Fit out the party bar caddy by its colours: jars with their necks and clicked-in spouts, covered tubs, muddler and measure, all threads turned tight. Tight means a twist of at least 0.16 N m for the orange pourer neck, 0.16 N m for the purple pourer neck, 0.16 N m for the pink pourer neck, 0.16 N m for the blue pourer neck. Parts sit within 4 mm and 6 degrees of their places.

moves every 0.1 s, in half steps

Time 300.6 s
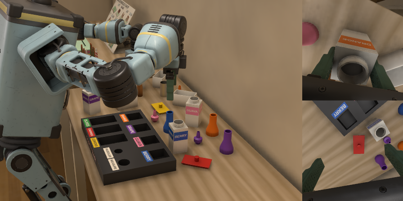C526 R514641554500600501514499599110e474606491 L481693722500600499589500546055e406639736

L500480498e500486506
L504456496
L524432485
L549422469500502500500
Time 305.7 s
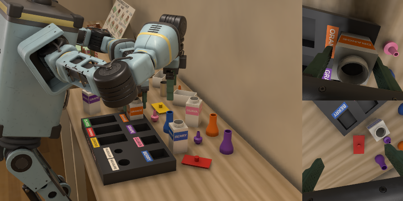C526 R514641554500600501514499599110e474606491 L480690622500600499595501531070e441638689

R516484518500500500460 L500458500
R537504541500496500460 L498426504
R556534562500492500460 L496402508e512442514
R568550574500492500465 L489390522e511416530
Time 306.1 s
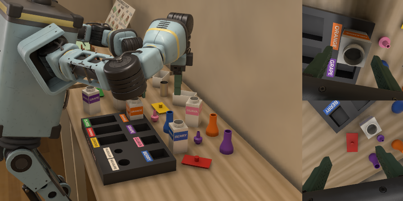C526 R521643562500600501511500599073e482603498 L479676623500600499595500531070e443631691

R572554578500492500500 L481394539e501406546
R570558580500490498500 L468414563e484422568
R568558578500490498500 L454438583e466436589
R570558578500490498500 L447462598e453452601
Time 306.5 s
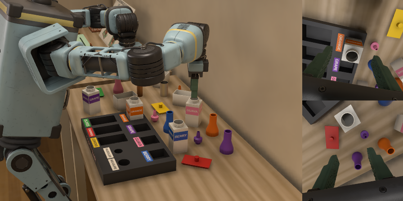C526 R536655579499600500504500600052e495601514 L472657636500600499595500530070e440613705

R572558578500490498500 L445478606e441474602
R570560578500492500500 L443486608
R568560576502492498500 L443484608
R558572564500490498500 L441488608
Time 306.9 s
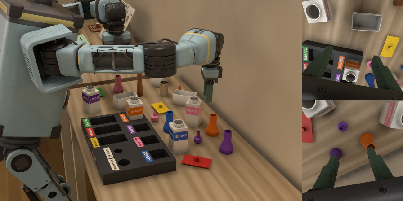C526 R551668596499600500498500600052e505606535 L460652658500600499595500531070e425610726

R547576551500492498500 L441486606
R529566531500494498500 L441486606
R512550514 L443486608e390494567
R504526502 L443486608
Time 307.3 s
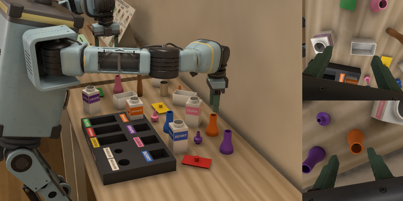C526 R558682604500600499493501600052e507613548 L447649682500600499595500531070e403610743

L441486606
L441486606
L443486606
L443484606
